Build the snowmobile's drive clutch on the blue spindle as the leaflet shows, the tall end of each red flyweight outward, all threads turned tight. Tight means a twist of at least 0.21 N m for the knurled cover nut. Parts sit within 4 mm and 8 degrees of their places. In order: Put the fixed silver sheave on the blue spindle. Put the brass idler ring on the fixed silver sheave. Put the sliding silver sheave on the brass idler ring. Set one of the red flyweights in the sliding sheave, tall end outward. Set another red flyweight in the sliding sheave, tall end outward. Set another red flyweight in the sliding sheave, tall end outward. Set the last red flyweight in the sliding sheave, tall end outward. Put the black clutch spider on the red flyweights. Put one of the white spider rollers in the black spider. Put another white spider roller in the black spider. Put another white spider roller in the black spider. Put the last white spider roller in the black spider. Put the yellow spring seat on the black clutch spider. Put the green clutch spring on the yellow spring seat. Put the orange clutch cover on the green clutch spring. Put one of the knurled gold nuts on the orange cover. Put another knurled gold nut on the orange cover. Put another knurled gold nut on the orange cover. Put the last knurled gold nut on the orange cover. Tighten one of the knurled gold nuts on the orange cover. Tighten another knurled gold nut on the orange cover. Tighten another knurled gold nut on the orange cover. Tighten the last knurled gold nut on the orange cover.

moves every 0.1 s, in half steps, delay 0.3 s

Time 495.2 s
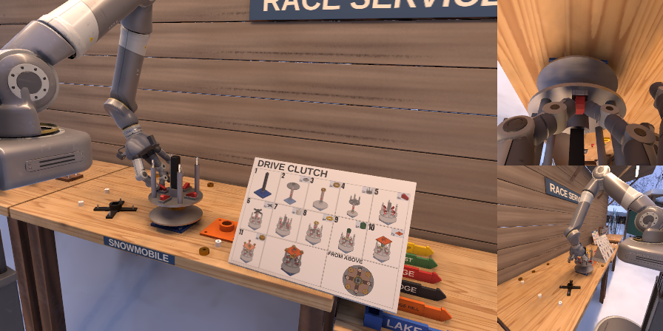C515 R433591510542590484538498592007t500484676i530596676m500514677r470594676e433445478

Rt500507497i500499500m500490496
R501502498t500502499m500496499
Rt500499500i500501500m500501500
R500498500t500498500i500501500m500502500
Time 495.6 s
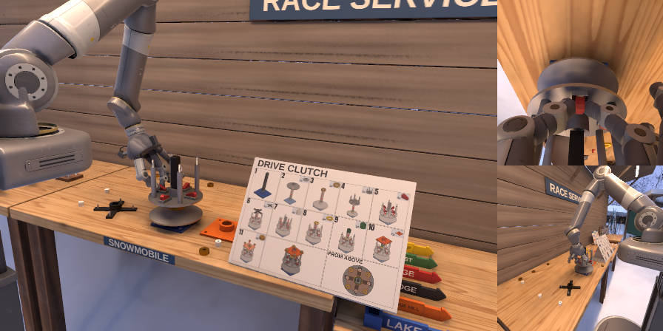C515 R433591510541590485538498592007t500484676i530595676m500514677r470594676e434445478

Rt500497500m500503500
Rt500496500m500504500
Rt500494500i500514492m500506500r500513493
R498500499i500517490r500522488
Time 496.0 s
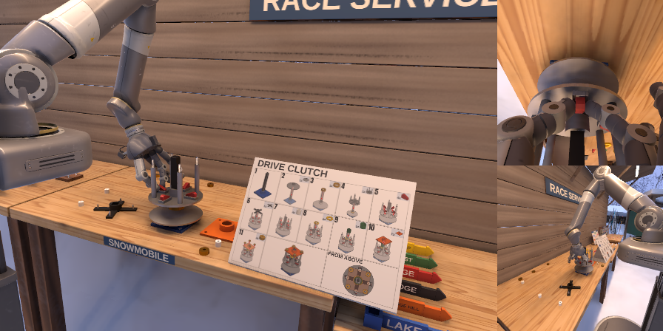C515 R433591510541590485538498592011t500482676i530596676m500516678r470594676e434445477

R490494505i500516490
R480490508i500515489r500513492
R477488511i500512491r500511492
R478490509i500509493r500508493
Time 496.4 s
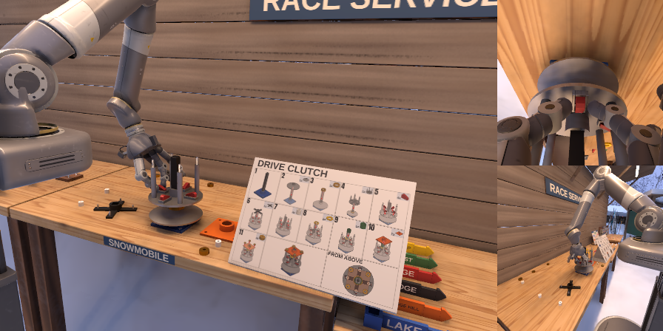C515 R432591510541590485538498592022t500476676i530609669m500522678r470610668e433445478

R487494506
Rr500502498
Rr500505496
Rr500505496
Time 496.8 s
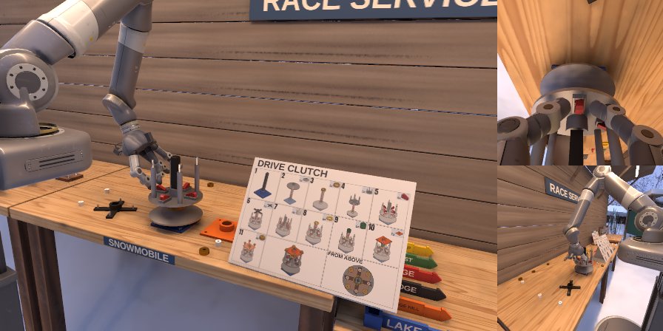C515 R427589512541590485538498592023t500475676i530624658m500522678r470622659e431444479

R496496501499500502500t500496500m500504500
R481486506501496504500t500487500m500513500
R464478512503490510500t500481500m500519500
R437484520506480519500t500485500m500515500
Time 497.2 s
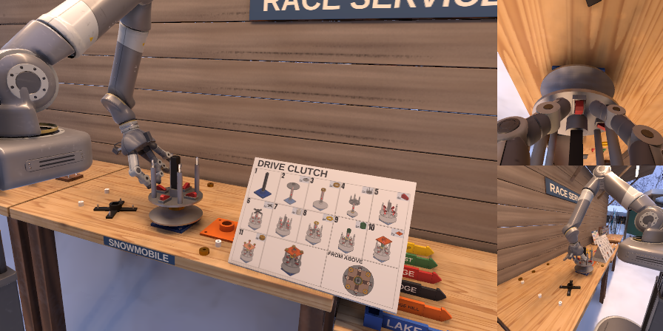C515 R427588512541590484538498592024t500475676i530624657m500522678r470624657e431444478

R416500525508470531500i500500499e520498482
R404528529507466534500e530526505
R402552528505466534500i500502498e532550529
R409572528503468533500e536568541
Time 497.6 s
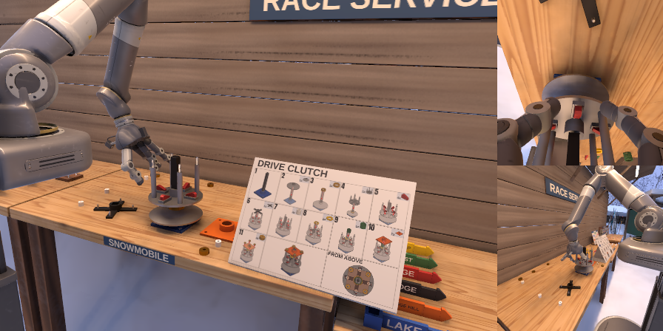C515 R416585516532594492527499596058t500459676i530624657m500540678r470623658e431441475

R425580524501470532500e538580542
R454574515500478523500e533572533
R476558506501488515500
R489532500502494507500
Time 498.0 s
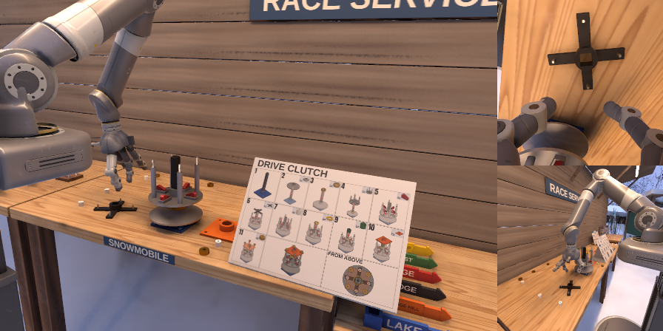C515 R395598522509600499502500600061t500457676i530623659m500542678r470623658e438455483

R498510499501498503500
Rr500502498
hold
R500502500t500504500i500501498m500496500
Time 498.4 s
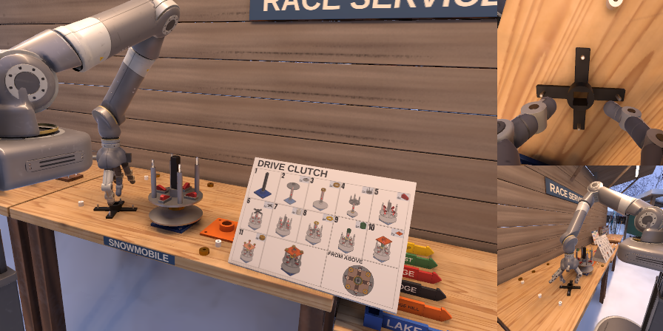C515 R390608524500600500493500600061t500457676i530623658m500542678r470623658e441462487

R502512501t500505500m500495500r500502498
R502524501t500505500m500495500r500502498
R499526502t500505500m500495500
R500524500t500505500m500495500
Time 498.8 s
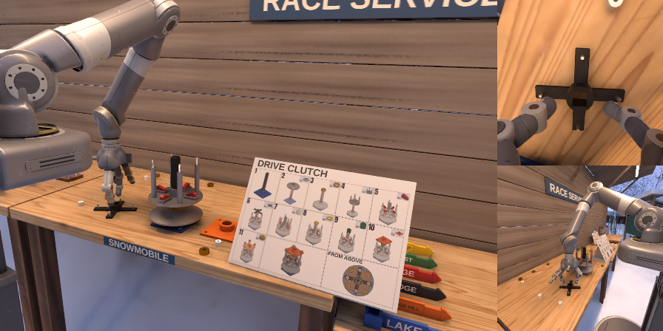C515 R390608524500600500493500600058t500458676i530622660m500540678r470623659e441463487

R500518500t500505500m500495500
R500510500t500505500m500495500
R500504500t500505500m500495500
Rt500505500m500495500
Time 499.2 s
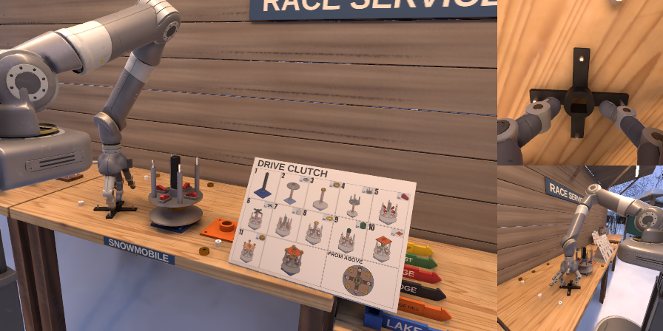C515 R390614524500600500493500600047t500464676i530619662m500534678r470622659e441467490

Rt500501500m500495500
Rt500503499m500495499
Rt500511497i500502498m500485495r500499500
Rt500518494i500499501m500475490r500496504
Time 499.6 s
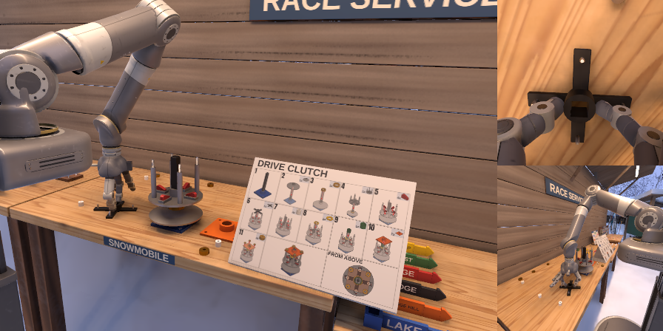C515 R390615524500600500494500600038t500468676i530619662m500529678r470622659e440468490

Rt500520493i500495504m500472489r500493506
Rt500520493i500494504m500471489r500493505
Ri500494505r500493505
R500494500i500494504r500493505
R503476499i500492505r500493505
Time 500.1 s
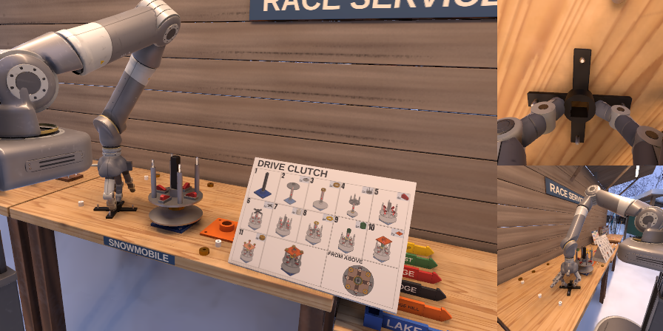C515 R390615524500600500494500600034t500469675i530615665m500527678r470616665e440468490

R507452498
R520424492500504500500i500495503r500499501e516444450
R533402486500510500500i500496502r500501499e524430428
R545392482500518500500
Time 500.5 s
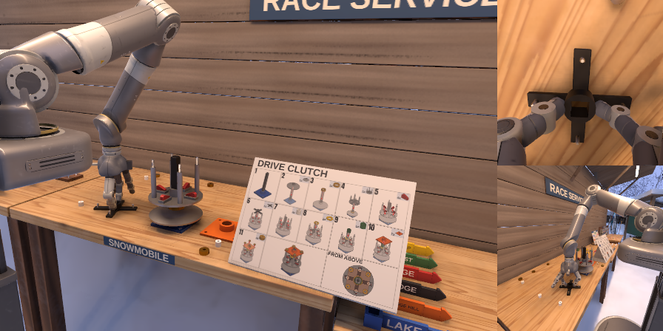C515 R391610524500600500494500600034t500470675i530605672m500527678r470607671e441463487

R549390482499522502500i500497501
R554390479499524502500i500497501
R559394477498524499500i500496502e507436394
R566396477498526499500i500495502
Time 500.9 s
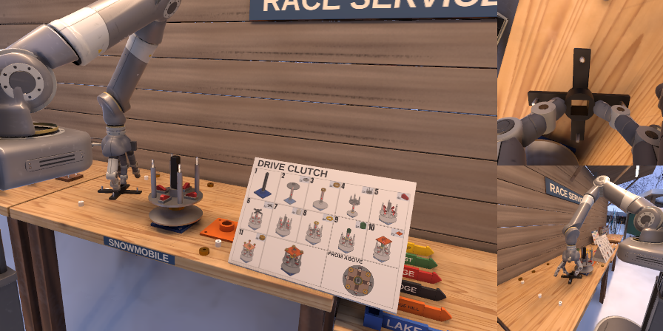C515 R399590521500600501503499600034t500470675i530601674m500527678r470604673e445446468

R571402475497526501500
R576408472497526501500
R586416470500526500500e484466403
R595430467500520500500
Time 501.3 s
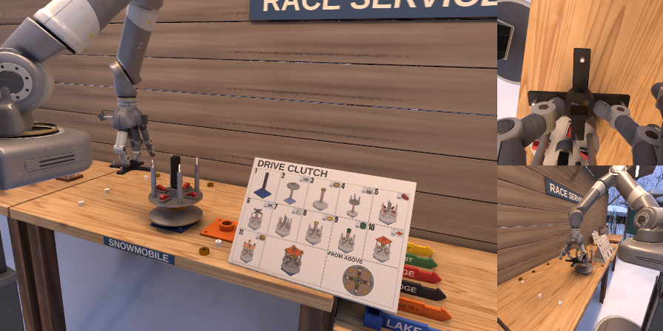C515 R412567516500600501522499598034t500470675i530596676m500527678r470603673e444432445

R603448463497512501500
R600480464
R592510470e524516468
R561530480e529520489
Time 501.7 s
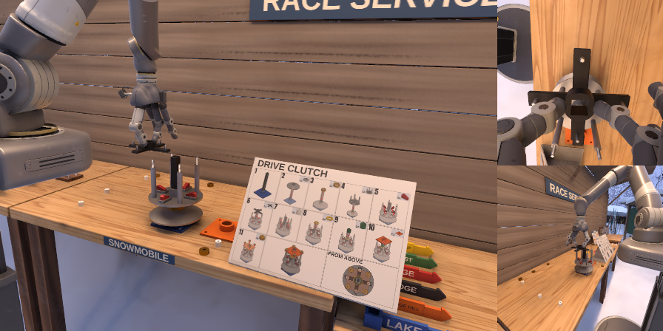C515 R432550509500600501538499593034t500470675i530594676m500527678r470603674e441426425

R529538489e524516504
R508524496
R500506500
hold
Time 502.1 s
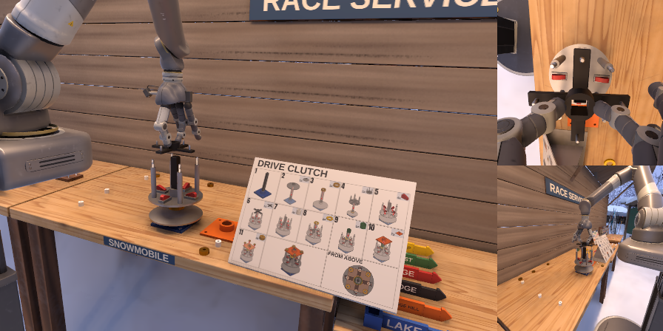C515 R449553503499600500539501592034t500470675i530594676m500527678r470603674e447430421

hold
R497494501503500497500
R496490501506500496500
R496494499
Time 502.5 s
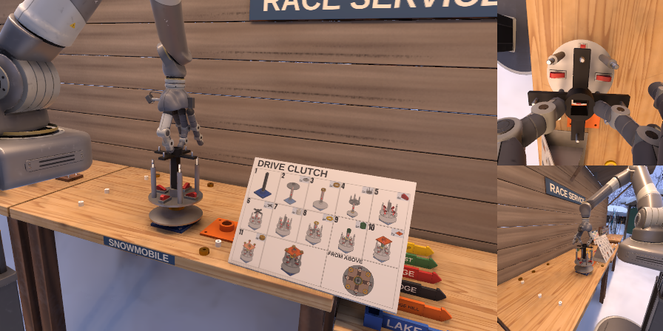C515 R449555503499600500539500592034t500470675i530594676m500527678r470603674e448431421

R501500498501500498500
R502508501
R499510502
R498512499
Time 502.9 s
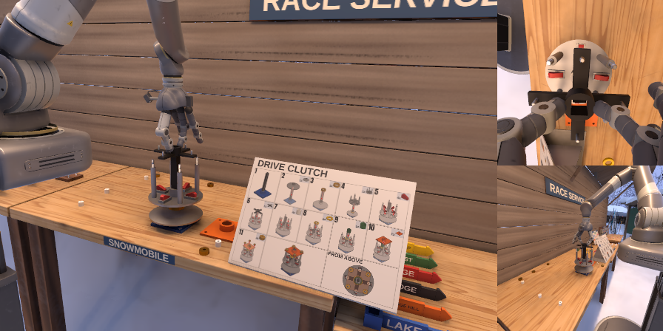C515 R449555503502600502539497592034t500470675i530594676m500527678r470603674e446429420

R501514498
R500510500
hold
hold
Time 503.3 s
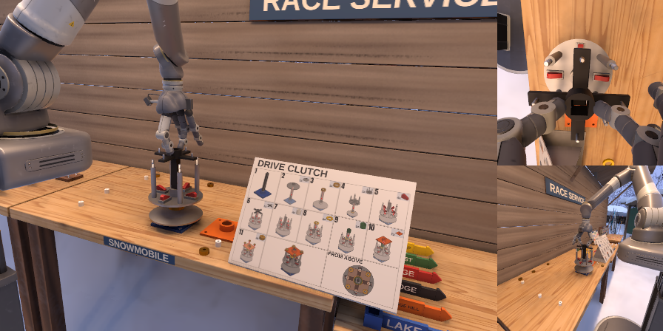C515 R449558503502600502539497592034t500470675i530594676m500527678r470603674e447430422

hold
R501510498
R500526500
R500544500
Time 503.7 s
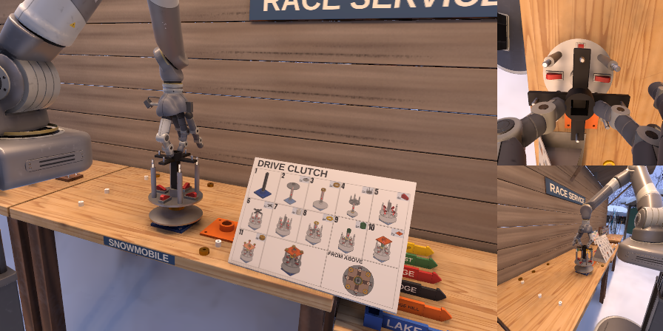C515 R449559503502600502539497592034t500470675i530594676m500527678r470603674e447430422

R500556500e532528524
R498562499e533534525
R500562500502500501500e528532529
R500550500
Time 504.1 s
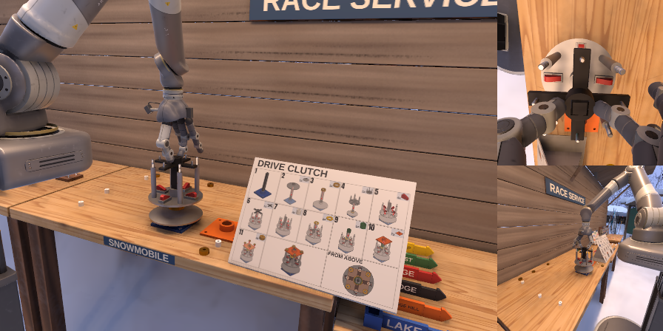C515 R449566503502600502539498592034t500470675i530594676m500527678r470603674e452435427

R500534500
R500522500
R501516498
hold
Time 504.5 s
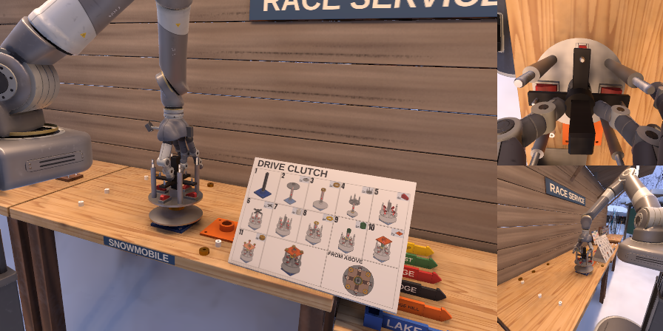C515 R449579503501600502539497592034t500470675i530594676m500527678r470603674e457441432

R498500499
hold
R500498500
R500500500t500514496m500478492r500504498
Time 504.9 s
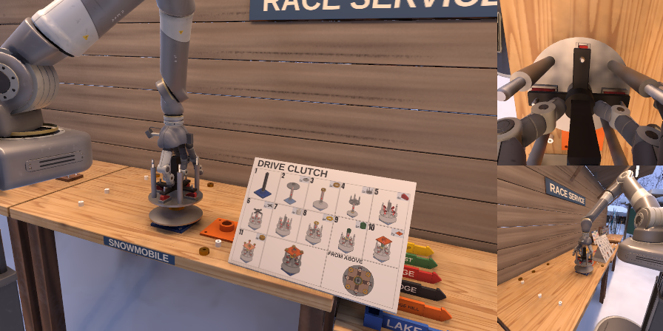C515 R449583503501600503539497592034t500470675i530594676m500527678r470603674e458442434

Rt500505499m500492498r500501499
R500502500t500499500m500501500r500499500
R500500500t500498500m500502500r500499501
Rt500497500m500502500r500496502
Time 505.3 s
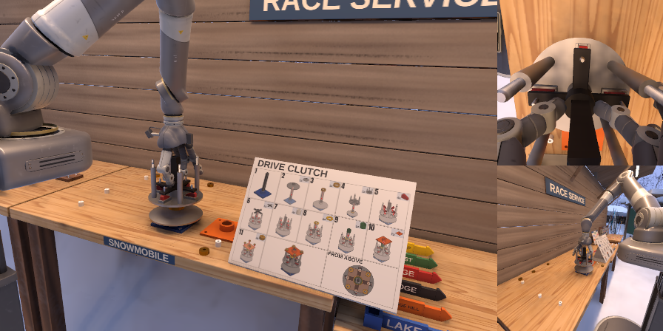C515 R449583503502600503539497592034t500470675i530594676m500527678r470604673e458442434

Rt500496500m500503500
Rt500492500i500514492m500508500r500511493
Rt500494500i500520489m500507500r500516490
R500496500i500520488m500504500r500518487
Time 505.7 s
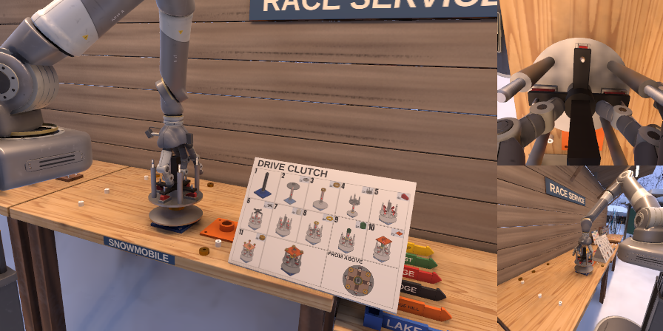C515 R449583503502600503539497592040t500467676i530594676m500531678r470601674e458442434

R500476500i500516489r500512491
R501452498i500511492r500509492
R501424498i500507494r500505496e470466459
R500408500i500503497r500504496e465460451
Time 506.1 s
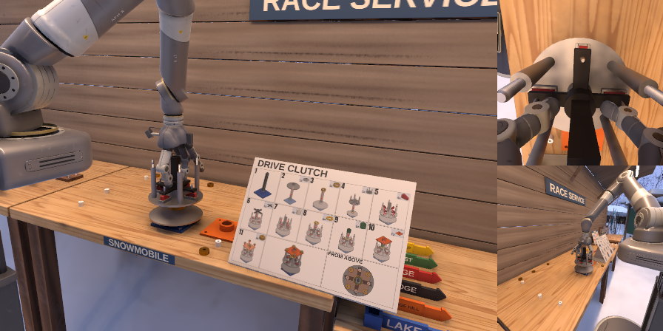C515 R449582503501600503539497592053t500461676i530615665m500537678r470616664e457440433

R500418500i500502498e465466462
R500440500i500503497
R499468502
Ri500505496
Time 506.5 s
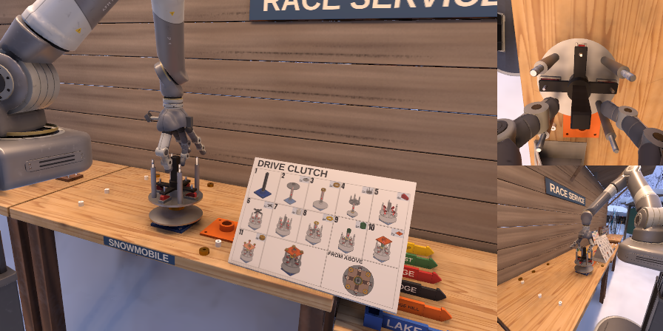C515 R449565503502600503539496592053t500461676i530621661m500537678r470623658e449432424

hold
Ri500504496
R498498499t500504500i500501499m500496500
R496482501m500495500
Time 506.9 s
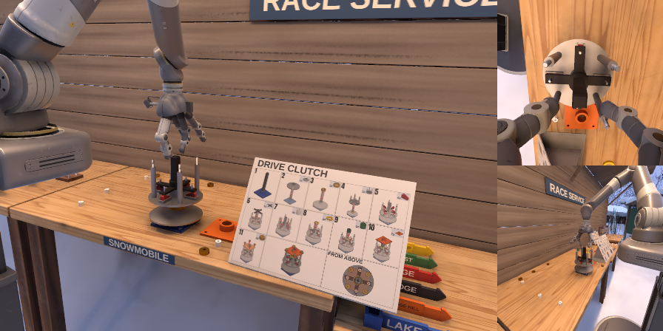C515 R449559503502600503539497592053t500461676i530623659m500537678r470624657e447430422

R485468505t500504500m500495500
R452474514500496500500t500504500m500495500
R416494525497494501500t500504500e486492531
R394516534497494501500t500501500e493500555
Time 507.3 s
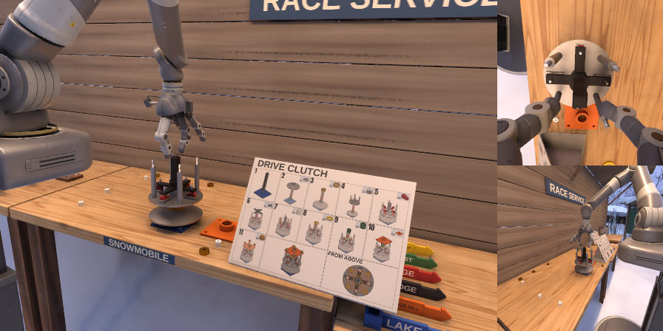C515 R448556503502600503539497592047t500463676i530625657m500533678r470624657e445429421

R386530537t500506499i500496503m500491498r500497503e493506572
R388538534499496502500t500501500i500499500m500497499r500500501e496510582
R390544532499494502500t500501500i500501499m500501500r500501500e503522586
R395550532t500500501m500504501e503532591
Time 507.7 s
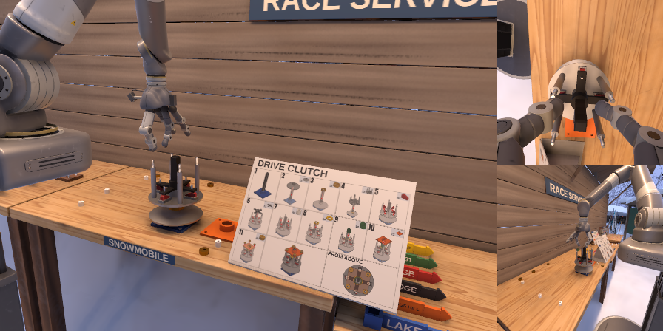C515 R429556509501600502535498594039t500467676i530625657m500529678r470624657e442428433

R399552531502496501500e493534595
R402554530502496501500e483534598
R402558530501496503500e473540603
R402564530499496502500e466548605
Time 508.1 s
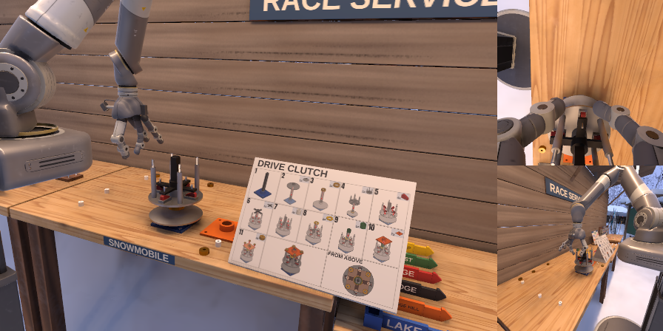C515 R405567516501600501533499595036t500468676i530625657m500528678r470624657e441434454

R400570529500496500500e457556606
R402574530502496501500e450560601
R404576529502494501500e444564595
R412580525502494501500e443570586
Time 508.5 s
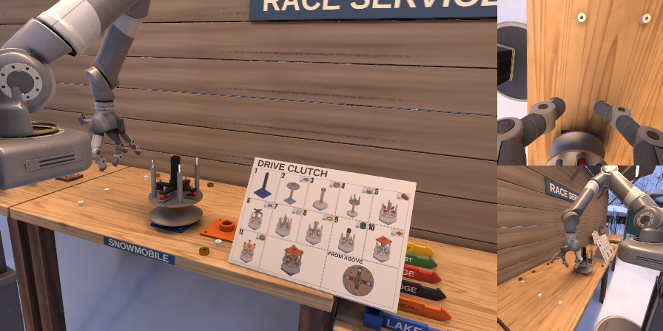C515 R383581523500600500530500595037t500469676i530625657m500529678r470625657e434445478

R423584525502496501500
R444576518501496503500
R471562509
R492538504
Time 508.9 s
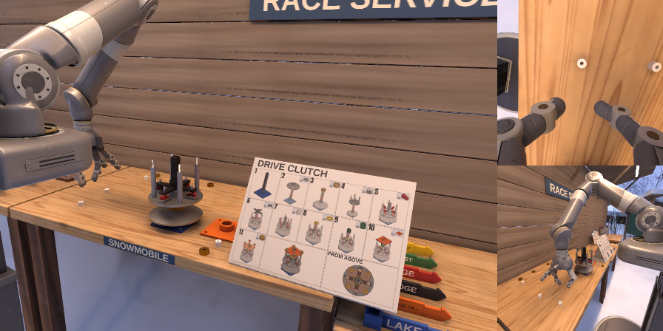C515 R362599529501600499526501596037t500469676i530625657m500529678r470625657e420461498

hold
hold
hold
R500500500
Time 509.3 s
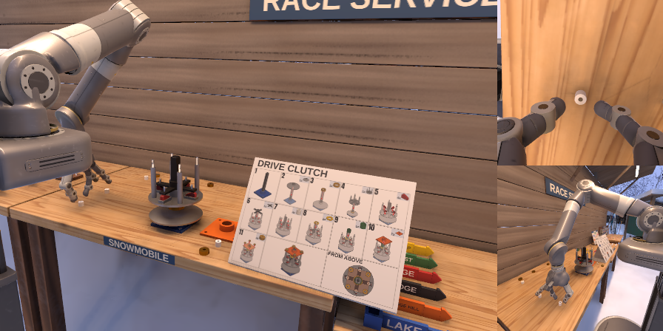C515 R356611531500600499525501597037t500469676i530625657m500529678r470625657e416468503

hold
R500502500t500506500m500495500
R500512500
R500520500t500506500m500495500
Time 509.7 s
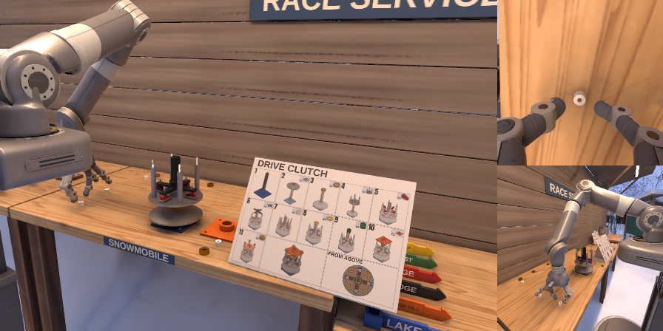C515 R356611531500600500525500597037t500469676i530625657m500529678r470625657e416468503

R502524501501500498500t500506500m500495500
R502522501t500506500m500495500
R500514500t500506500m500495500
R501508498t500506500m500495500
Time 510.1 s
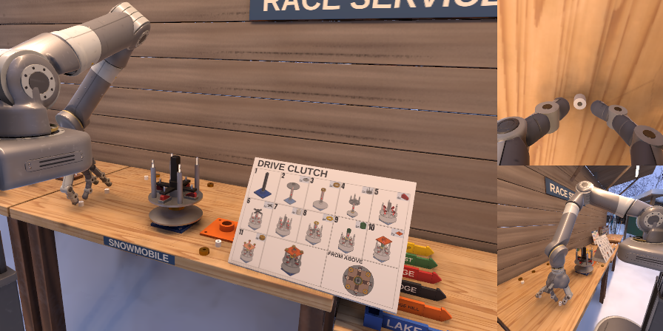C515 R356615531500600500525500597024t500475676i530625657m500523678r470625657e415471504

R501504498t500506500m500495500
Rt500501500m500499500
Rt500504498i500497502m500492497r500498502
Rt500508496i500493506m500486494r500493506
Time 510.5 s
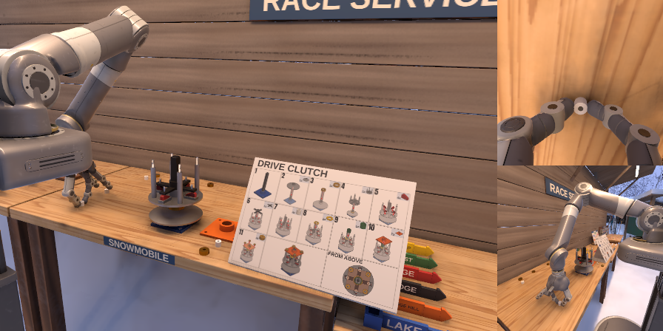C515 R356617531500600500525500597014t500481676i530625657m500518678r470625657e415472505

Rt500511495i500493506m500482492
R502496501i500492506m500484493r500492506
R503478499t500511496i500492506m500483493r500492506
R510456497500494500500i500492505r500492506e520470480
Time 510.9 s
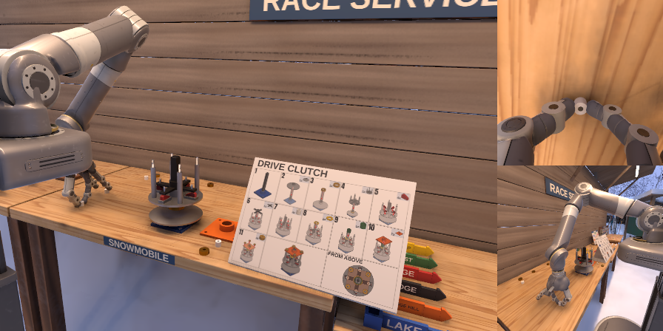C515 R356617531500600500525500597011t500482675i530619661m500517677r470619662e415472505

R533434491500484500500i500492505r500492505e540450461
R557418485500476500500i500492505r500492505e552434445
R571412479499474502500i500492505r500492505
R581412476497474501500i500492505r500492505
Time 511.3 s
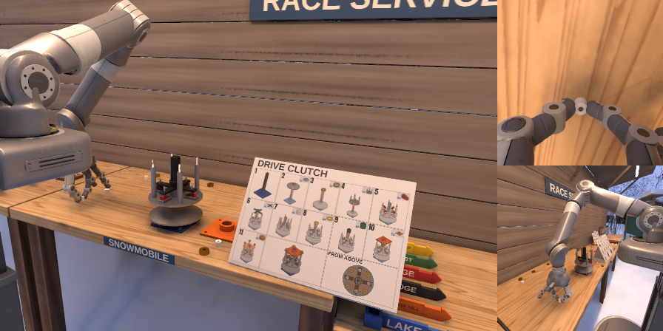C515 R360608530500600500519500598011t500483675i530609668m500517677r470610669e419465500

R590416475498474499500i500491504r500494503
R595420473498476499500e557440402
R598426472498476499500i500495502e557450397
R602432471498476499500r500497501e549456394
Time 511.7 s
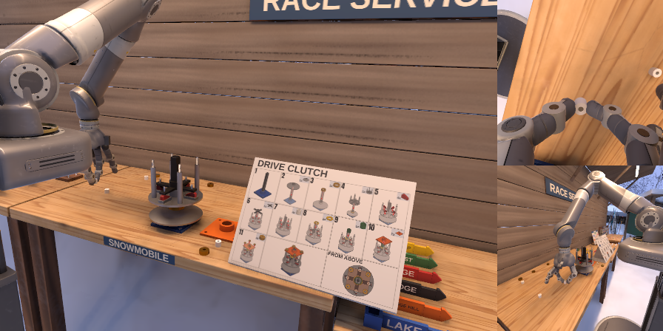C515 R377588525500600501499499600011t500483675i530599674m500517677r470600674e432449482

R607440469498476499500e543462394
R612448468498476499500r500496501e538470397
R614458467498474499500e534480402
R616470468498474499500e530490411
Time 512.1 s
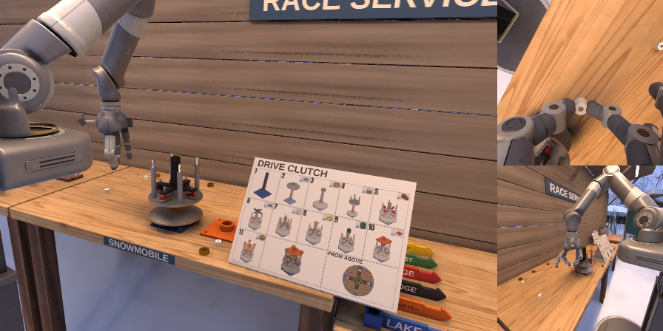C515 R400573519500600501480499598011t500483675i530595676m500517677r470597675e443438458

R613486469498482499500e529500427
R601504473498492499500e526508448
R568528482
R533546491
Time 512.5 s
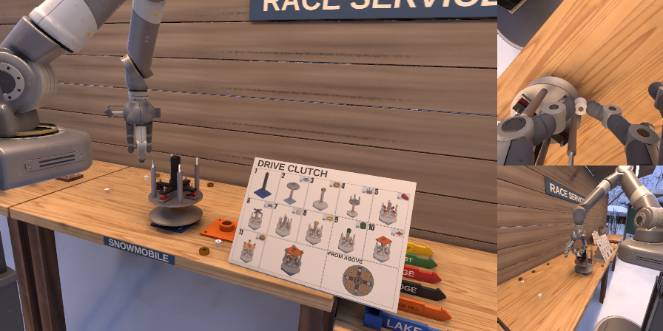C515 R425566511500600501463499593011t500483675i530594676m500517677r470594676e451436438

R511552500
R502546501
R500526500
hold
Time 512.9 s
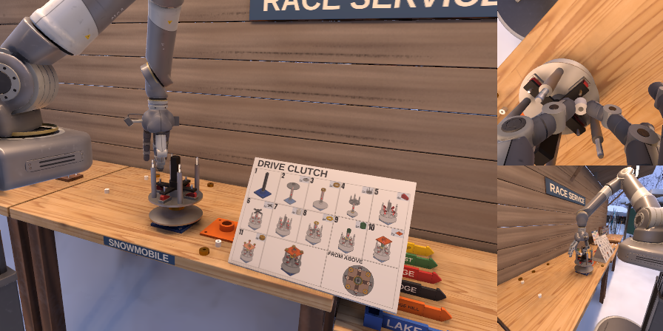C515 R435575509500600500462500593011t500483675i530594676m500517677r470594676e456440438

R498500499
hold
hold
R501500498504500501500
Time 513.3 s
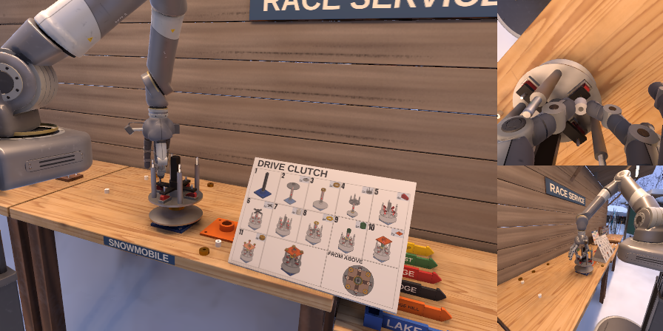C515 R435578509500600500463500593011t500483675i530594676m500517677r470594676e456442440

R501502498506500502500
R501504498
R500508500
R500510500
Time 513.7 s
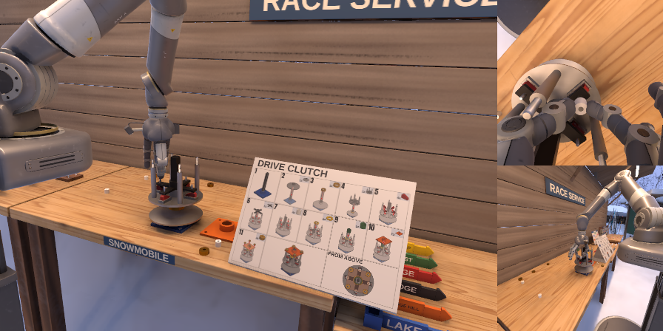C515 R435579509499600502463498593011t500483675i530594676m500517677r470594676e457442439

R500508500
R500508500
R500510500
R500512500
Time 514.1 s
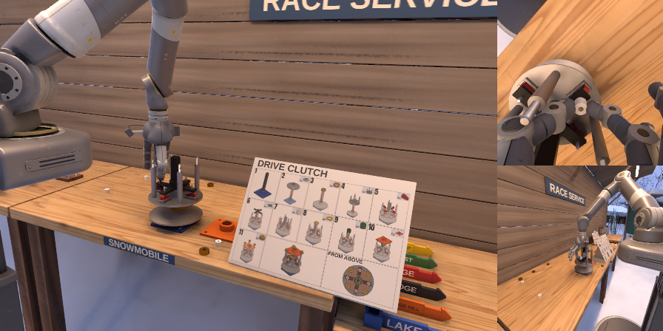C515 R435580509499600502463497593011t500483675i530594676m500517677r470594676e457443440

R500510500
R500508500
R500506500
hold
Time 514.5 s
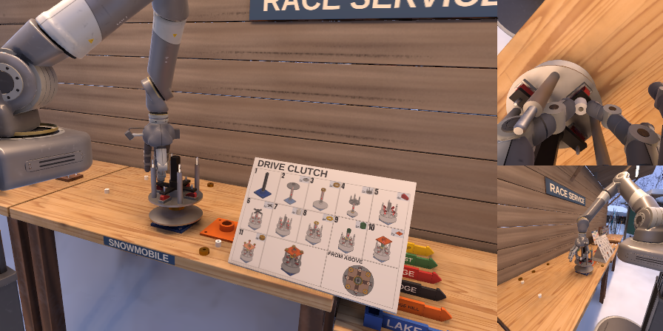C515 R435583509499600502463498593011t500483675i530594676m500517677r470594676e458444441

hold
hold
R500504500t500507497m500488495
Rt500502499m500496499
Rt500499500m500501500
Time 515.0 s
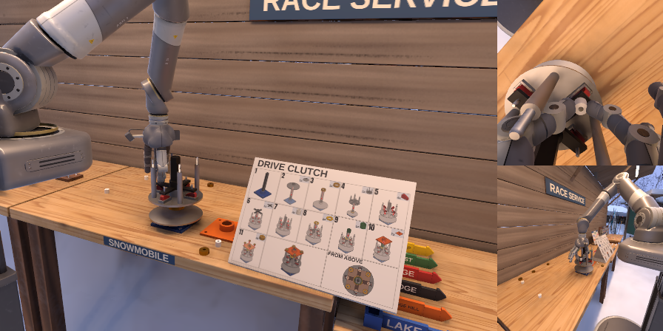C515 R435583509499600502463498593011t500483675i530594676m500517677r470594676e458444442

R500500500t500497500m500502500
Rt500496500m500503499
Rt500494500i500502499m500504499r500502499
Rt500487500i500514493m500510500r500516492
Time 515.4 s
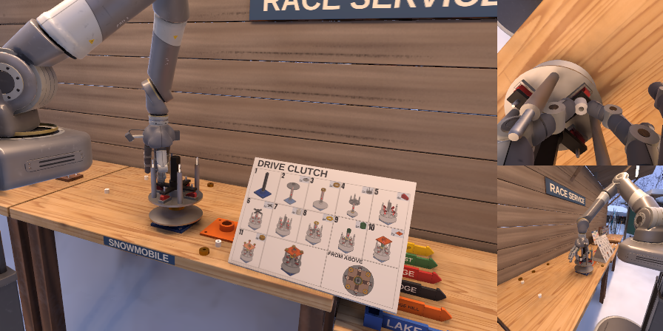C515 R435584509499600502463498593014t500482675i530594676m500519678r470594676e458444442

R499498497t500485501i500517491m500508501r500520489e504502495
R498480499t500492501i500520488r500516490e497492486
R500458500i500517488r500514490e487478476
R500444500t500501500i500512491r500512491e480470467
